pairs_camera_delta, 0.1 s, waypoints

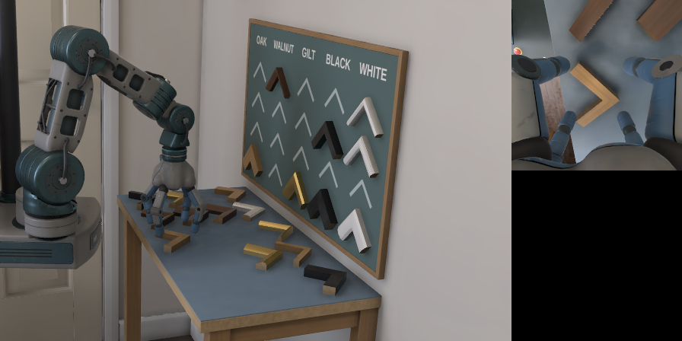R -203 126 1734, -5 96 27, 91 16 -38, 99, tips 0 -59 157, 59 0 157, 0 59 158, -59 0 158. Base. Camera 641, 5 -96 -27

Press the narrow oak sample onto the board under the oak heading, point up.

position x=-1 y=+21 z=+6 rotation rx=+0.0 ry=+0.2 rz=-0.5 grip=+1 thumb thumb_x=+0 thumb_y=+0 thumb_z=+0 index index_x=-1 index_y=+0 index_z=+0 middle middle_x=+0 middle_y=+0 middle_z=+0 ring ring_x=+0 ring_y=+0 ring_z=+0 | base forward=+0 left=+0 turn_left=+0.0
